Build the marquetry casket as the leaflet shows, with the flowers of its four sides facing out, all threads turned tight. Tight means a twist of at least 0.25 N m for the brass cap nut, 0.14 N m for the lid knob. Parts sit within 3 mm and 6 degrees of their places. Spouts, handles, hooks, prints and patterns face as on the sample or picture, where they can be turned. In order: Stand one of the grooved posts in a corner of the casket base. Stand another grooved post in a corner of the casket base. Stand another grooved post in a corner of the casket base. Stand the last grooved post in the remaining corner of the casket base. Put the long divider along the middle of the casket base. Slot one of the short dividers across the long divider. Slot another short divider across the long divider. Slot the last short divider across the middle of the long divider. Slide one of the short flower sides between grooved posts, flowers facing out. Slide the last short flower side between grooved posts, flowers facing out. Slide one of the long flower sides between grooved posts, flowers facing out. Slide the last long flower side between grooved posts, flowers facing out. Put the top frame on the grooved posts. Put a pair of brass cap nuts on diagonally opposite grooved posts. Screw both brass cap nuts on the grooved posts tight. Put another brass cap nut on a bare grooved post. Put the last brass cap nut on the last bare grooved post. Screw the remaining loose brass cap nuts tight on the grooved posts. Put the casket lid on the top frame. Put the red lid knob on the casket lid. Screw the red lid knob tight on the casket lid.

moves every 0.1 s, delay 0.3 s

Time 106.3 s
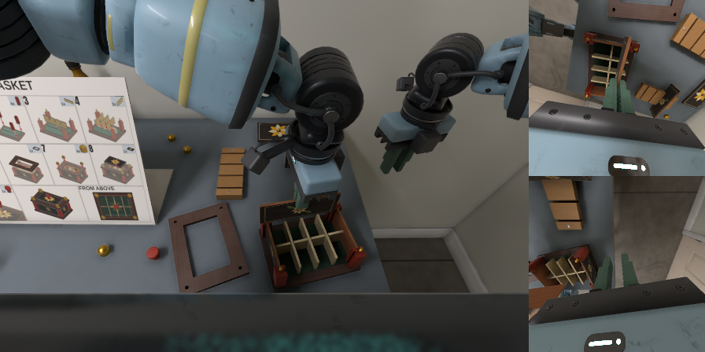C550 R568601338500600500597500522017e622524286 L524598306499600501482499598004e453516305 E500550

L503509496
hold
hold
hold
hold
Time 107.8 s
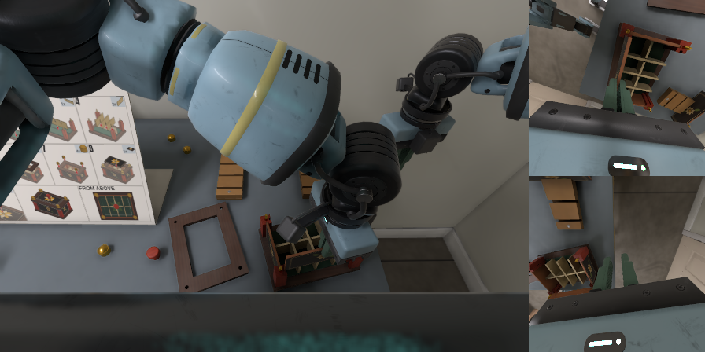C550 R568601338500600500597500522017e622524286 L531610295501600500478500598004e462520304 E500550

hold
hold
L500513500
L500525500
L500528500
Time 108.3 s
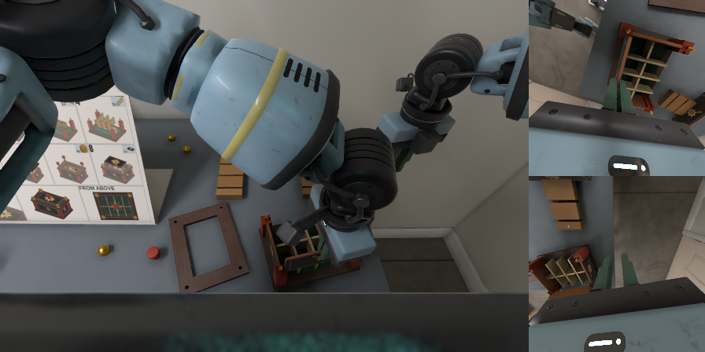C550 R568601338500600500597500522017e622524286 L531611295501600500478500598004e462521305 E500550

L501523501
L500516501
L500510500
hold
L500503500
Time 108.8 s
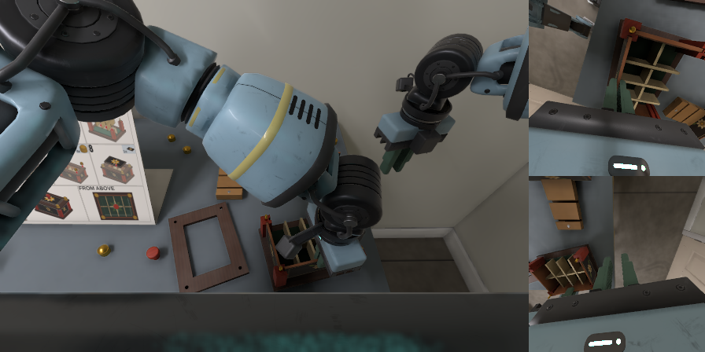C550 R568601338500600500597500522017e622524286 L531623295501600499478501598004e465528306 E500550

hold
hold
R490504510500515500509 L500503500500500500514
R481508520500531500500
R476510525500537500500
R476509525500537500500e470500521 L499498500
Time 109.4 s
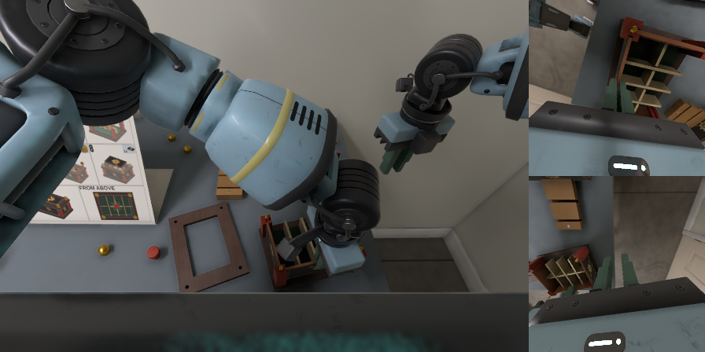C550 R567602340500600500599500514018e620524288 L531624296501600500478501598008e465529306 E500550

R477509523500537499500 L500490499
R477509523500538499500 L500482499
R477510523500538500500 L500477500
R477510524501537500500 L500477500
R477509524501537500500 L500485500
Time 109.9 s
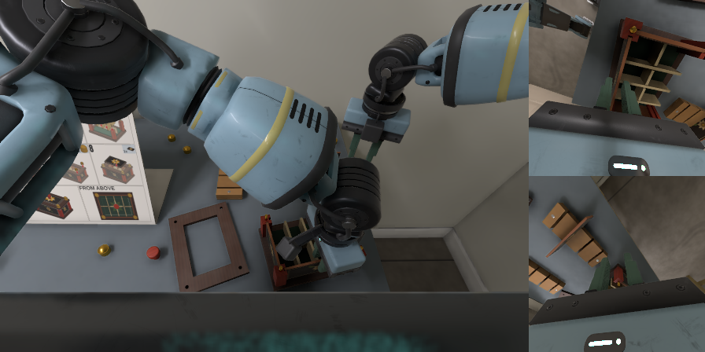C550 R554607353500600499585500447026e604526300 L531621295500600500478500598018e464527306 E500550

R477509524500537500500
R477510524500537500500
R478509523500536499500
R483507518500529499500
R488505512501519500500
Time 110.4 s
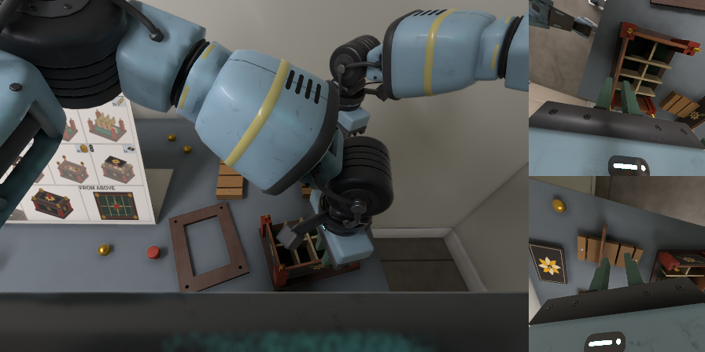C550 R542612366500600500531500405026e586532308 L531614295500600500478500598018e463523305 E500550

R494502506501509500500
hold
hold
R500500500500500500500
R500502500
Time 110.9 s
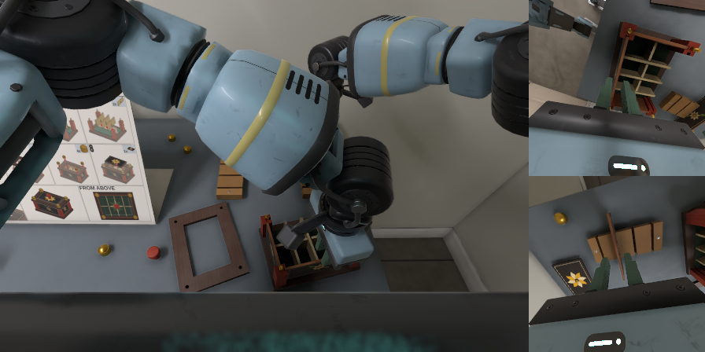C550 R536615371500600500500500400026e576535310 L531614295500600500478500598018e463523305 E500550

R500511500
R499520499
R499522499
R499518500501500500474e502514501
R500511500e503510501
R501506500e501505500
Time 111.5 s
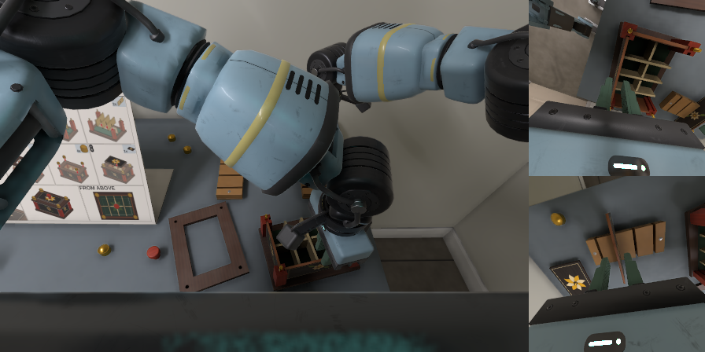C550 R536620371500600500500500400026e576539311 L531614295500600500478501598018e463523305 E500550

R500501500e500501500
hold
hold
hold
R500495500 L500488480
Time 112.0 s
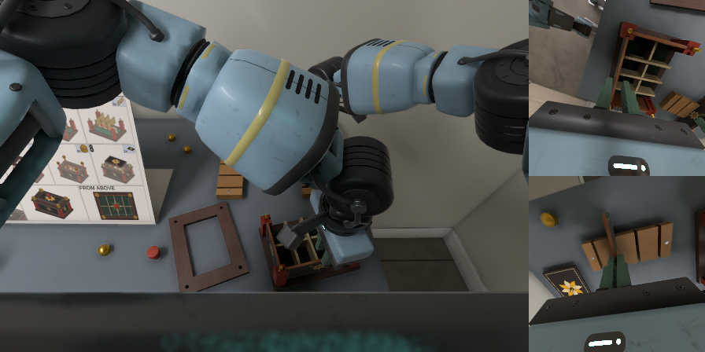C550 R536624371500600501500501400003e576542311 L531614295500600500478500598018e463523305 E500550

R500490500 L501476458
R500484500 L501470449e510470485
R500484500 L501473452e511474485
R500482499500497501500 L500483469e507485490
R500480498499492500500 L500493487500500500500e503495496
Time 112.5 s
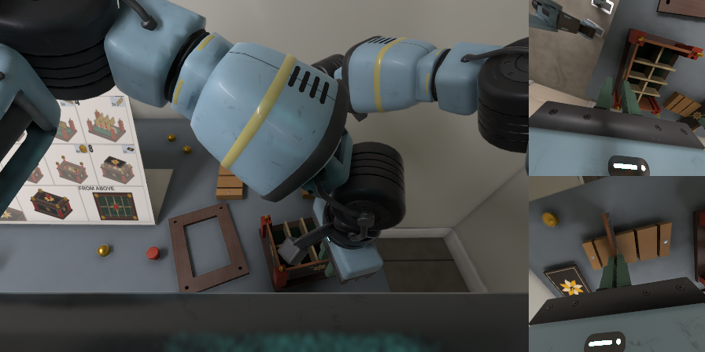C550 R536621371500600500500500400003e577540310 L531607284501600500478500598018e465515301 E500550

R499478496500483500500
R497480491500475500500 L500500500
R497479489500469500500
R497480488499465500500
R497481488499463500500
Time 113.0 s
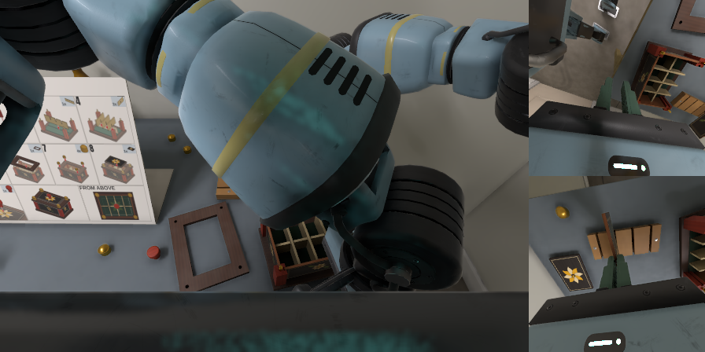C550 R535611369500600500518500402003e580534309 L531601273500600500478500598018e467511299 E500550

R497481488500462500500
R497481488500463500500
R497483487500463500500
R496487485500463500500e508491496
R496490484500463500500e508492496
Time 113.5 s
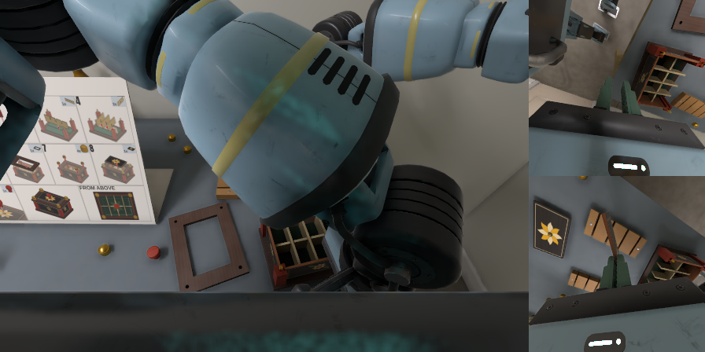C550 R533600363500600500575500434003e585528307 L531601273500600500478500598018e467511299 E500550

R495494482499463500500e509495496
R495497479499463501500
R495500478500463500500
R495499478500463500500
R494500478500463500500
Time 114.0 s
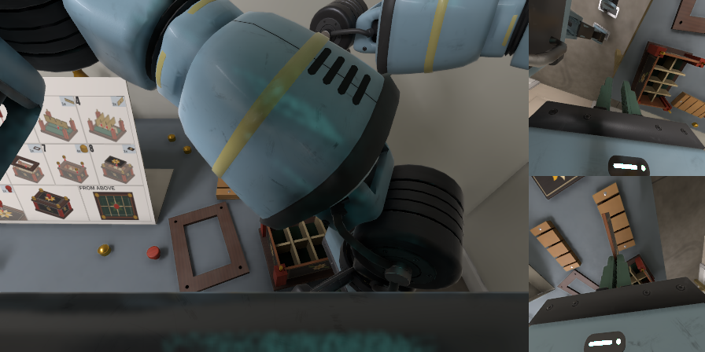C550 R531595354500600500600500498003e590525305 L531601273500600500478500598018e467511299 E500550

R494500478499463500500
R494501478499463500500
R494502478500463501500e505500498
R495503479500463501500
R495505480500463500500
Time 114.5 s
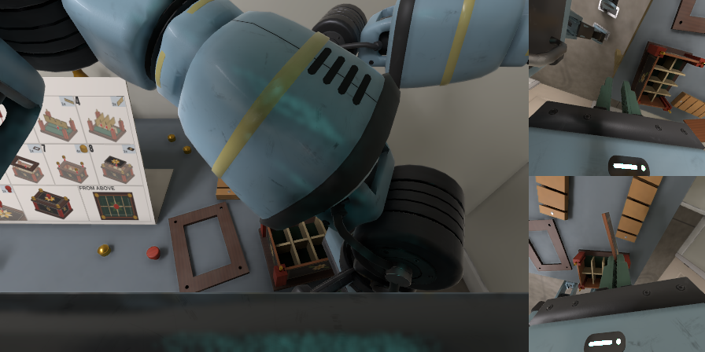C550 R528594342500600500578500563003e594526304 L531601273500600500478500598018e467511299 E500550

R495509480500463500500
R495510480500463500500
R495510481499464500500
R496511483499467500500e500505501
R497512488500478500500
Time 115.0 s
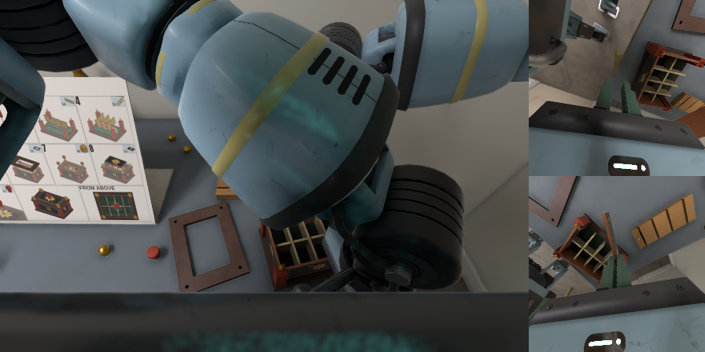C550 R525598331500600500520500598003e597528304 L531601273500600500478500598018e467511299 E500550

R499511495500490500500
R500508498
hold
R500500500
hold
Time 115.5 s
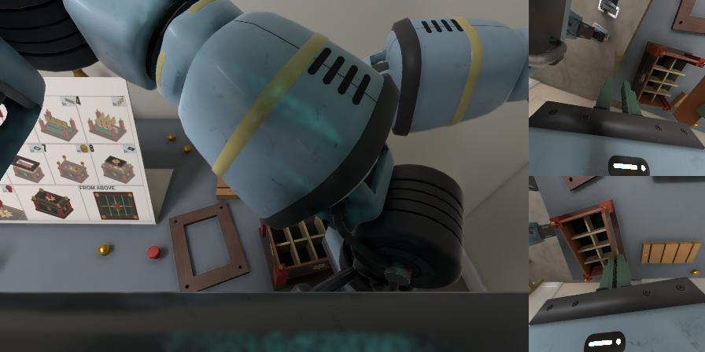C550 R524603325500600500478500598003e596531304 L531601273500600500478500598018e467511299 E500550

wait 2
R499505500500499500500
R499510499500498499500
R499512499
R499510500
R500508500
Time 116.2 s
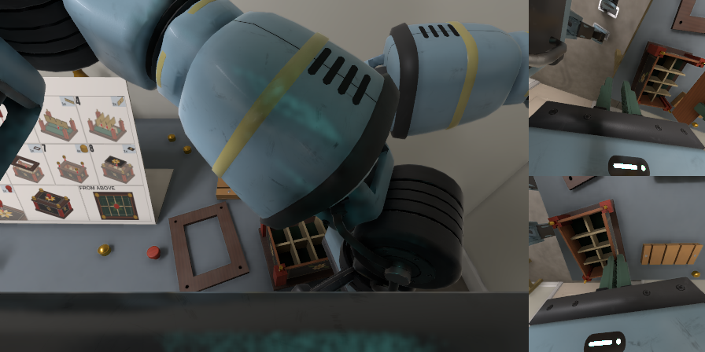C550 R524605325500600499478501597003e596532305 L531601273500600500478500598018e467511299 E500550

R500507500
R500505500
R500503500
R500502500
hold
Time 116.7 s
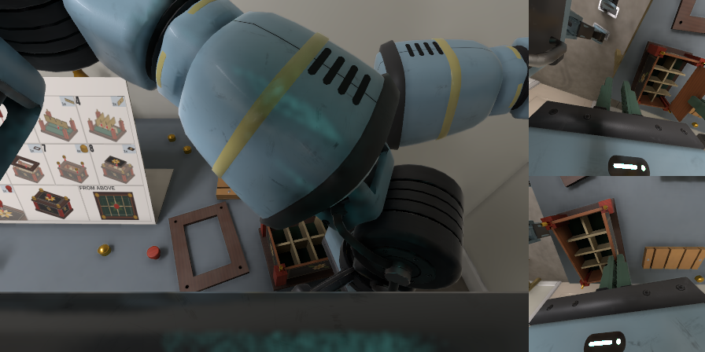C550 R523610325501600499477501597003e595534306 L531601273500600500478500598018e467511299 E500550

hold
hold
R500512500
R499524500
R500528499
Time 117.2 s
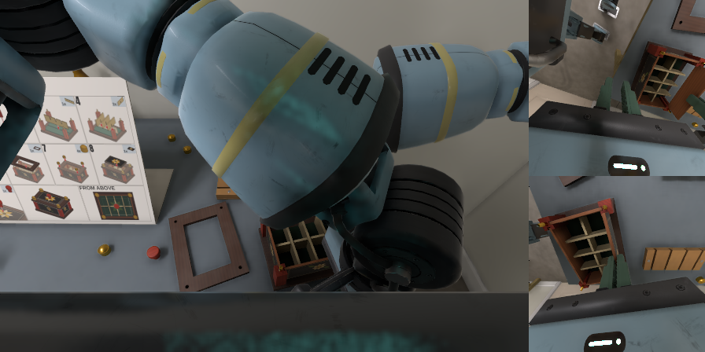C550 R523611325501600500477501597003e595534306 L531601273500600500478500598018e467511299 E500550

R500523500
R500516500
R500510500
hold
R500503499500500499500
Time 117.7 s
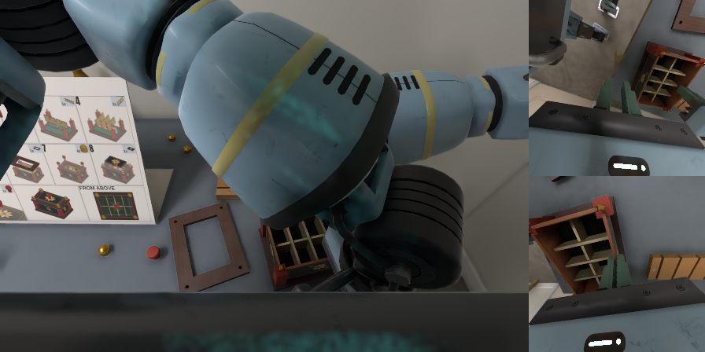C550 R523622325501600500477501597003e593541307 L531601273500600500478500598018e467511299 E500550

hold
hold
R500503500500500499514
hold
hold
R500499500500500499500
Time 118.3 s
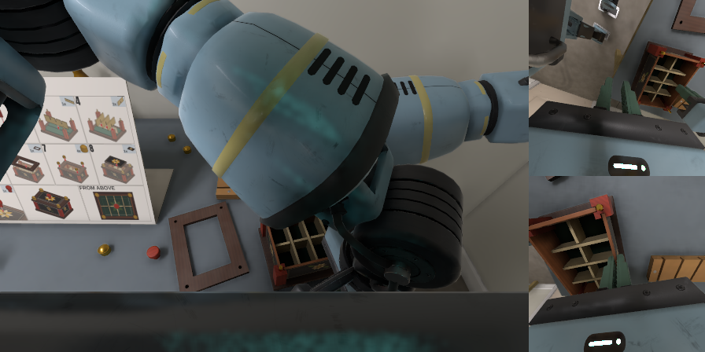C550 R523623325500600500477500597006e594542307 L531601273500600500478500598018e466511299 E500550

hold
hold
R500495500e499493500
R500486500
R504477500
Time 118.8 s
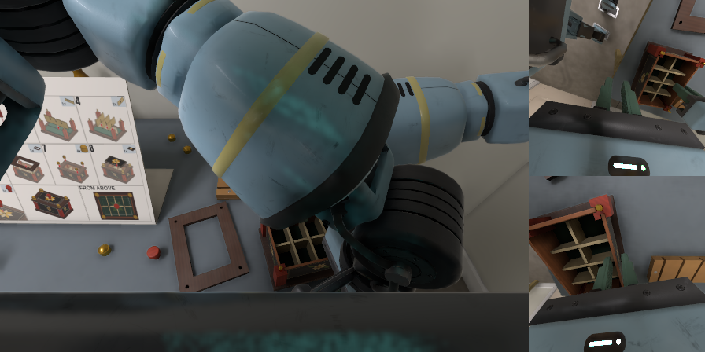C550 R523624325502600500477501597017e593542307 L531601273500600500478500598018e467511299 E500550

R512470500
R525469500 L490500509500506501537
R538470500500500501500 L472500527500518501500
R543475500 L458500540500526500500
R539479500500500501500 L453500543499529500500
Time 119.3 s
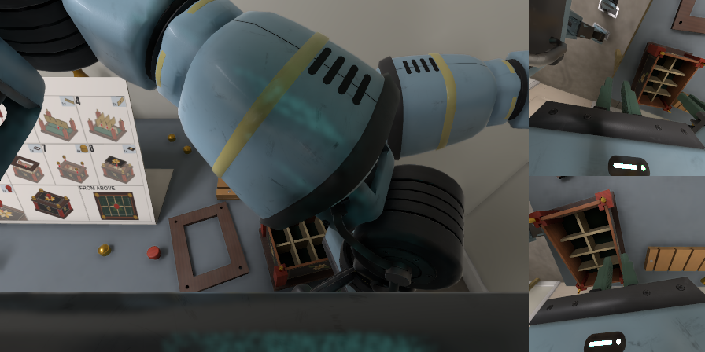C550 R529611325501600500477501597017e599534304 L529601274500600500481500598026e465511300 E500550

R528485500 L453501542499529501500
R513493500 L454500542500529501500e445508503
L454500542500530500500e447508499
R499500500e498496500 L454501542500530500500e450510496
L458507538500529501500
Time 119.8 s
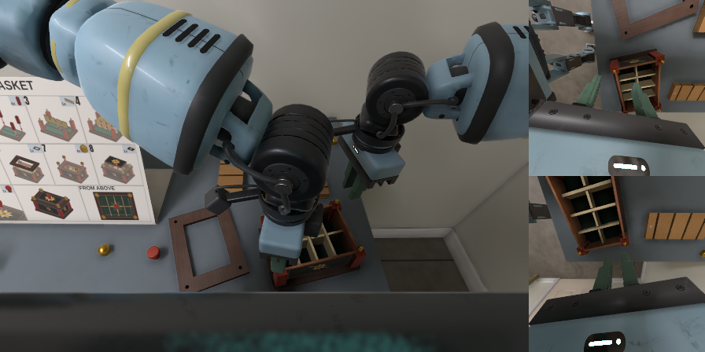C550 R546601324500600500477500597017e615531294 L506601297500600500532500595055e435516306 E500550

L466515532500529501500
L476530523500529501500
L487544514500530500500
L494549506500527500500
L498546502500523501500e508524507
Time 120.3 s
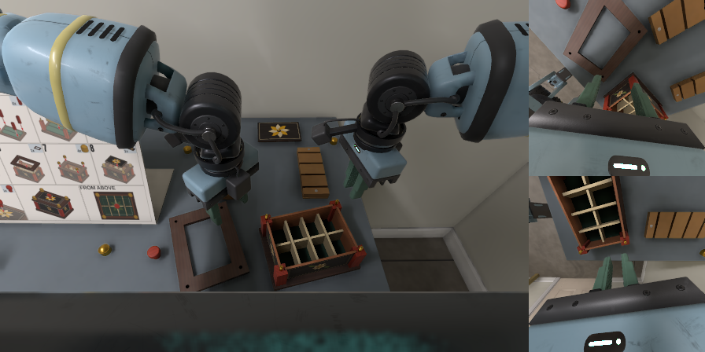C550 R546602324500600500477500597017e615530294 L486608316500600500577500564055e415526305 E500550

L500532500501516500500e508515505
L501514499501507500500
L500503499
L500499501500500500500
hold
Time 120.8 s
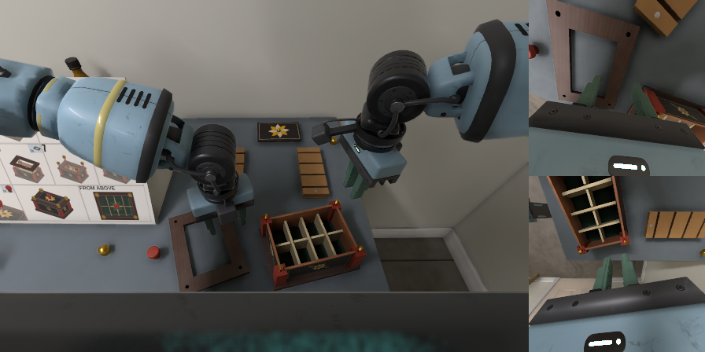C550 R546602324500600500477500597017e615530294 L485628317500600500594500534055e417537308 E500550

L500500500
L501505499
L501515499
L501522499
L501521499
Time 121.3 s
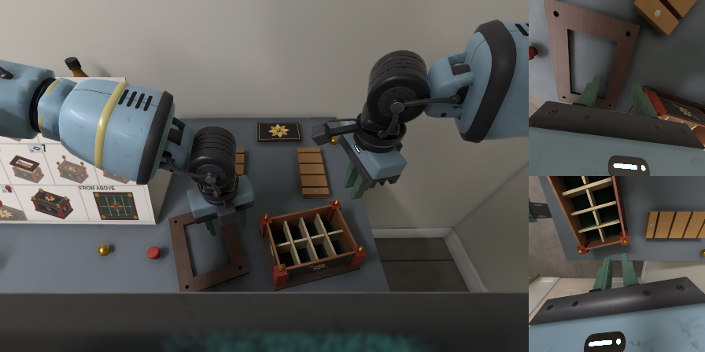C550 R546601324500600500477500597017e615530294 L485628317500600500594500534055e417537308 E500550

L500516499500500500460
L500508500500500500460
L500503500500500500460
L500500500500500500460
L500500500
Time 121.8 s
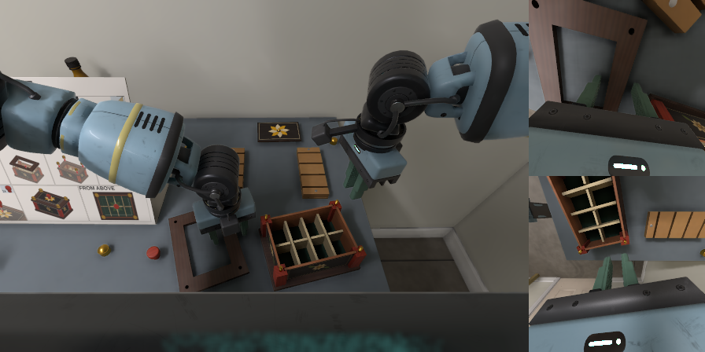C550 R546601324500600500477500597017e615530294 L485637316500600500594500534041e419543309 E500550

hold
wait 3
R519500482 L500491500
R537500463 L500480500
R545499454 L502468499501497500500
R543500456 L501462496500492500500
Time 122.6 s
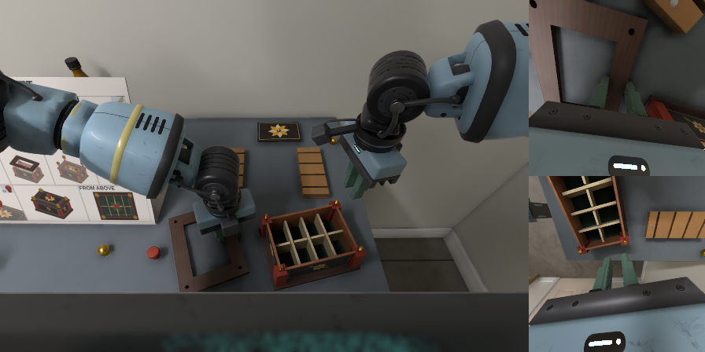C550 R546601324500600500477500597017e618530291 L485637316500600500594500534029e418542309 E500550

R531500467 L497458491500481500500e491472493
R519500480 L494459485500471500500e490470491
R509500491 L496469478500465500500e492476492
L501481475500463500500e499484495
L515492482500463500500e514492503
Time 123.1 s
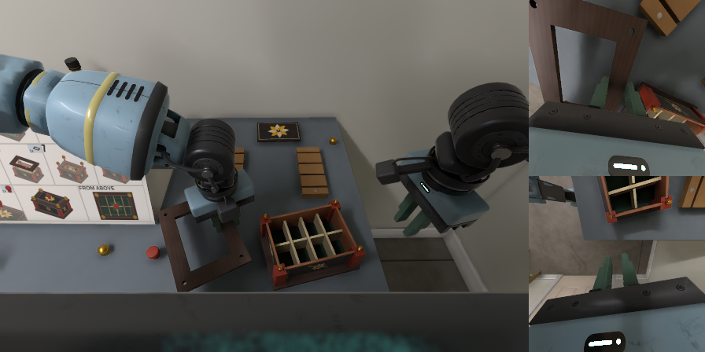C550 R566601303500600501477499597017e637534271 L484618314500600501585499552029e413529305 E500550

L530497493500463500500e530496508
L545500505500463500500e544501512
L554499514500463500500e552502510
L557503517500463499500e555506508
L553503517501465499500
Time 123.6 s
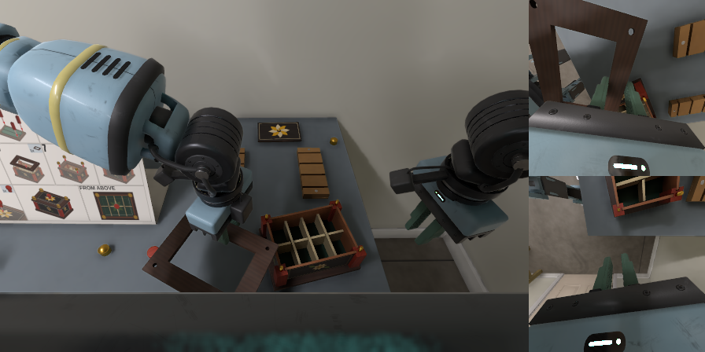C550 R568601302500600500477500597017e638534270 L492611306500600500533500594029e425525307 E500550

L535504510501477499500
L514503504500491499500
L502502502500498499500
L499501501
hold
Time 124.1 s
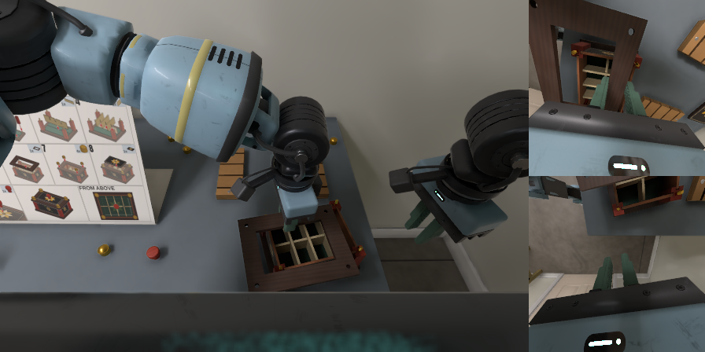C550 R568602302500600500477500597017e637534270 L517612312500600500479500598029e445528309 E500550

hold
hold
hold
L507501509499500500500
L514502517
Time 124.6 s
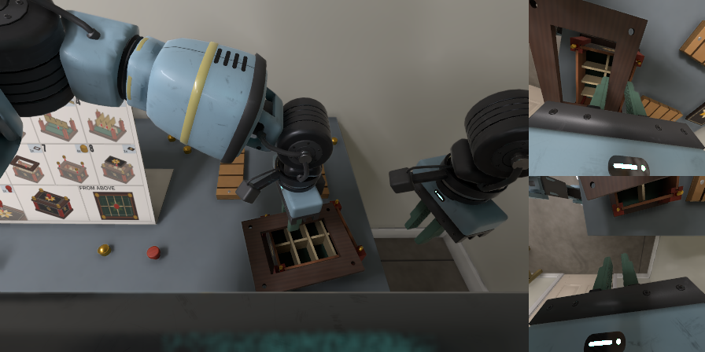C550 R568602302500600500477500597017e637534270 L517613313500600500478500598029e445528309 E500550

L517503520499500500500
L516503519499500500500
L510504513
L505505506
L501505502
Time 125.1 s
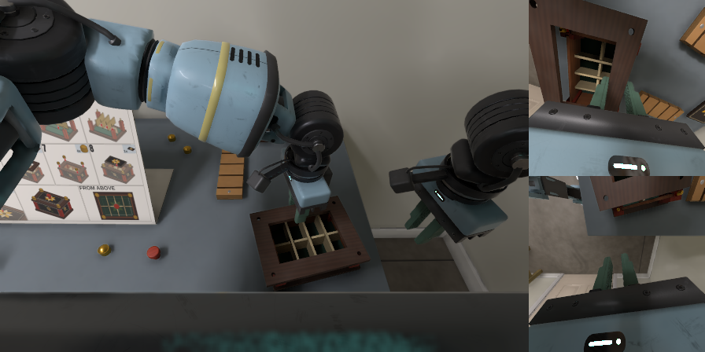C550 R568602302500600500477500597017e637534270 L522614319500600499478501598029e451532310 E500550

L500506501
L500506500
L501506500
L500504500
hold
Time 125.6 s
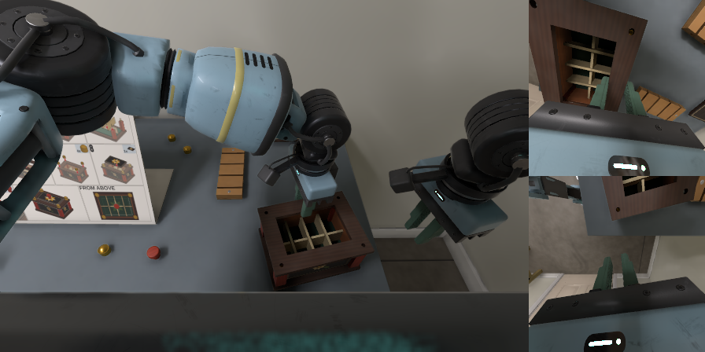C550 R568601302500600500477500597017e638534270 L525617322500600498478501597029e453535310 E500550

hold
hold
L500505500
L500509500
L500508500
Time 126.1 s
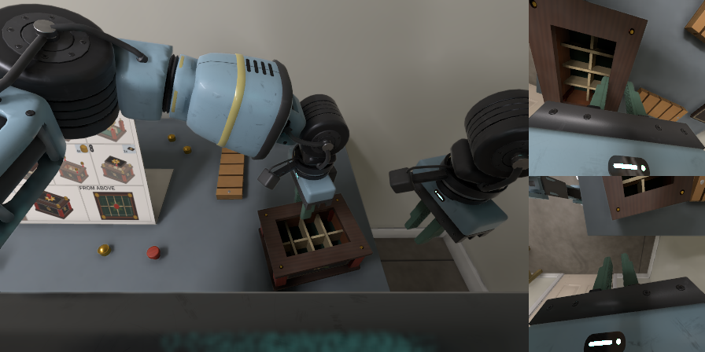C550 R568601302500600500477500597017e638534270 L525618322500600499478501597029e453536310 E500550

L500503500
L500503500
hold
hold
R500500500500500500529 L500503500500500500514
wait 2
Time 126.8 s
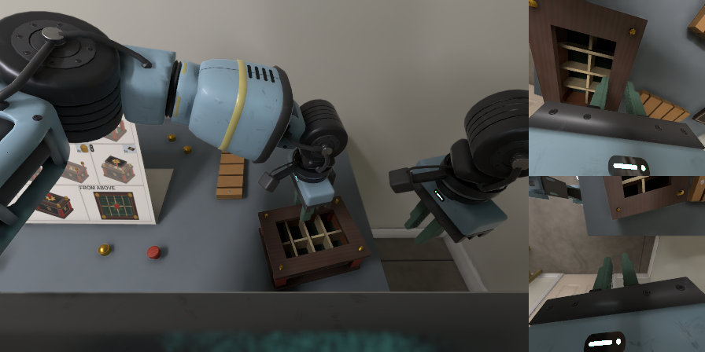C550 R568602302500600500477500597017e638534270 L525620322500600498478502598029e454537310 E500550

hold
hold
hold
hold
hold
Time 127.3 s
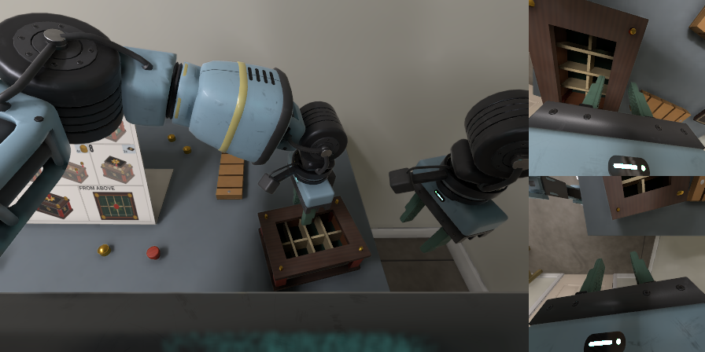C550 R568601302500600500477500597046e638534270 L525621322500600499478501598043e454537310 E500550

L500496500
L500488500
L493479494500494500500
L480474484500485500500
L467476474500476500504
L458484468500470500500e461468494
L453492464500468500500e460471491
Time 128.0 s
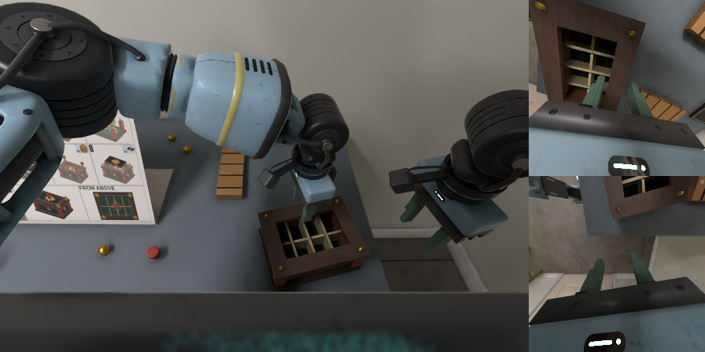C550 R568602302500600500477500597046e637534270 L522615320500600499472501596043e448531310 E500550

L452498463500467500500
L457507467501467500500
L464519472500466501500
L475532481500467501500
L486546491500467501500
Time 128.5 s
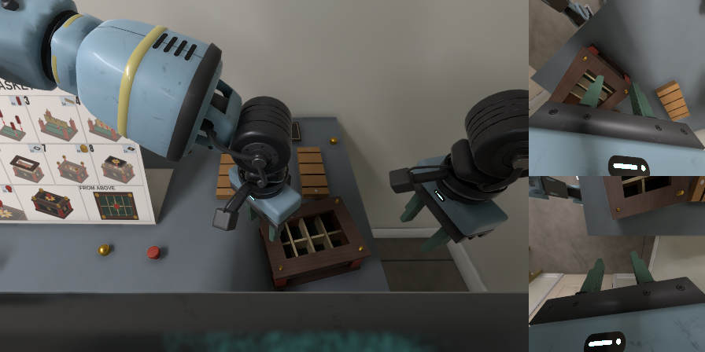C550 R568602302500600500477500597046e638534270 L499609303501600500425501566047e428518306 E500550

L494542496500474501500
L498521499500487500500
hold
hold
hold
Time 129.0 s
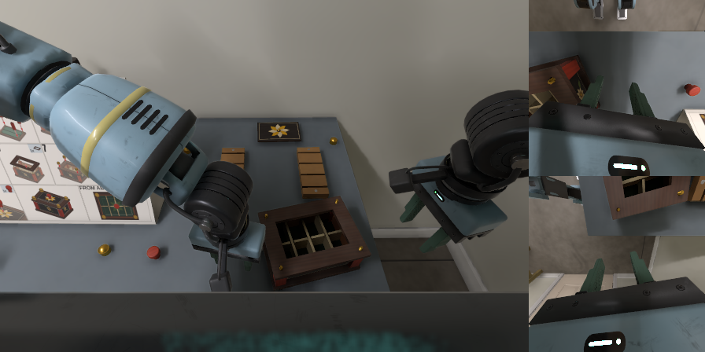C550 R568602302500600500477500597046e637534270 L490627296500600500402500518047e428526308 E500550

L500500500
hold
R501500501
hold
hold
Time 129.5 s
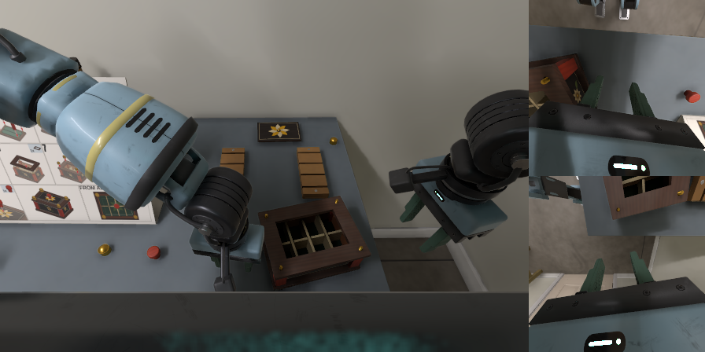C550 R568602302500600500477500597046e637534270 L490627296500600500402500517047e428526308 E500550

hold
B501500503
B503502511
B506505524
B509508537
B513511548
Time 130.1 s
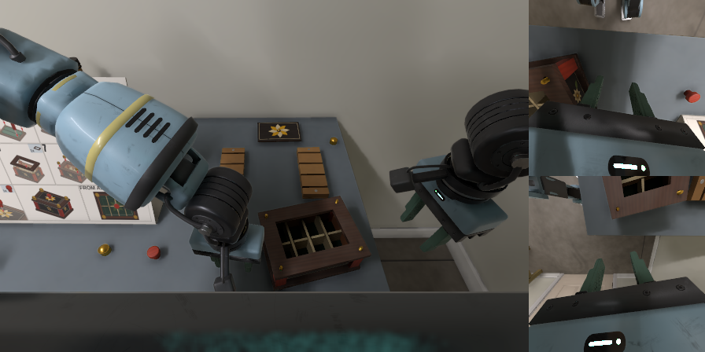C550 R568602302500600500477500597046e637534271 L490627296500600500402500517047e427526308 E500550

B515513557
B517514565
B518515571
B519517575
B520517577
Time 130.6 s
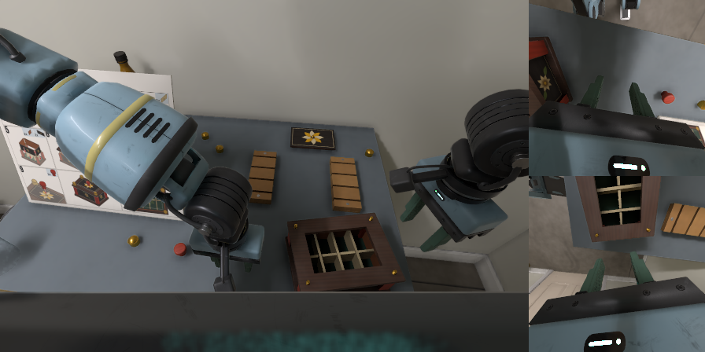C550 R568602302500600500477500597046e636534275 L490627296500600500402500517047e425526307 E500550

B520517577
B519516574
B517515569
B515514562
B513512554
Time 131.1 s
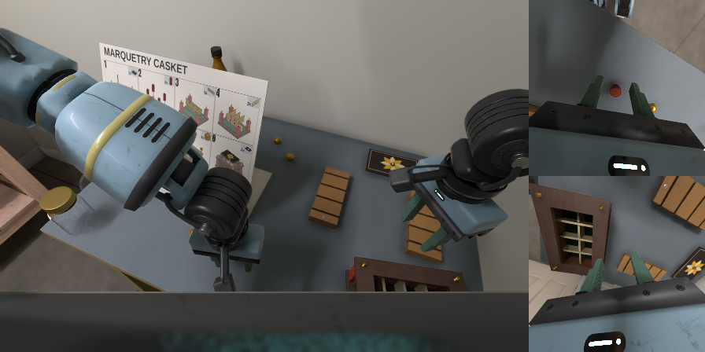C550 R568602302500600500477500597046e636534274 L490627296500600500402500517047e425526307 E500550

R500500499 B511509544
B509507532
B506504519
hold
hold
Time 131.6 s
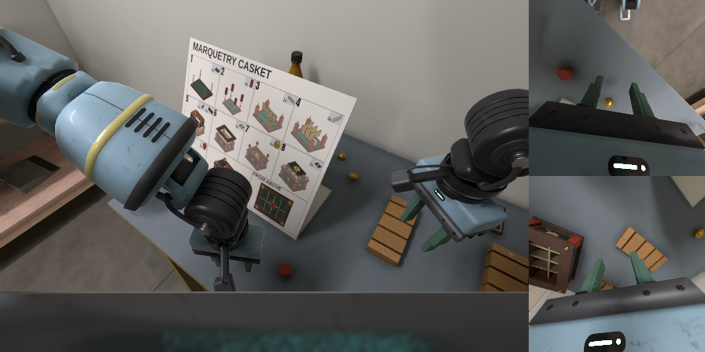C550 R568602302500600500477500597046e637534271 L490627296501600500402501517047e427526308 E500550

R501497501 L503500502 B500500500
R501480517500499500500 L510500519
R501462534 L518500536
R501457542500498500500 L522500543
R502461544500498500500 L521500538500499500500
